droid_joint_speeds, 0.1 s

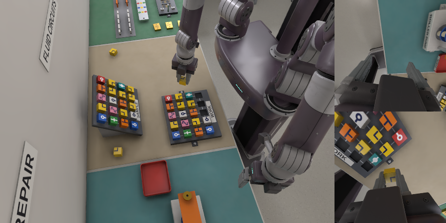R joints -18 11 35 126 -5 9 -27, 294 -117 81, 0 -1 -100, 77 -64 1, 29. L joints 46 11 14 124 0 31 19, 266 400 167, -1 -1 -100, 91 -42 0, 94. Torso joints 751. Base. Camera 572 498 868, -17 -52 -84, -94 34 -2

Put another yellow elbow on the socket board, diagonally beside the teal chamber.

[-0.96, 0.10, -0.01, -0.13, 0.15, 0.07, -0.31, 1.00, 0.00, 0.00, 0.00, 0.00, 0.00, 0.00, 0.01, 0.00, 0.000, 0.000, 0.000, 0.00]
